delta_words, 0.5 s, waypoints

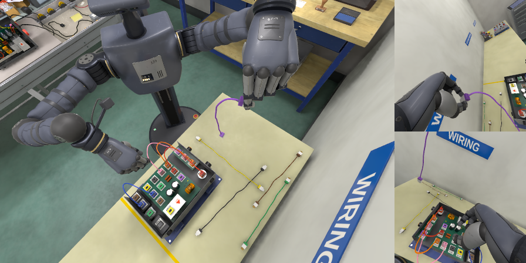R -222 552 182, 18 96 21, 75 0 -66, 11, tips 15 28 125, 15 65 125, 6 43 74, -10 40 66, -21 39 59. L 73 286 201, -1 97 -25, 19 25 95, 5, tips 15 -32 124, 16 -58 126, 6 -45 62, -10 -43 56, -22 -42 51. Base. Camera 862, -7 90 43, 100 8 0

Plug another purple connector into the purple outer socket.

R right 0 open 1t500499500i500500500m500500499r500500500l500500500 L left 102 up 9 away 27 tipnear 2 cw 7 tipleft 2 close 5t501488497i501511496m500500500r500500500l500500500 B500500500
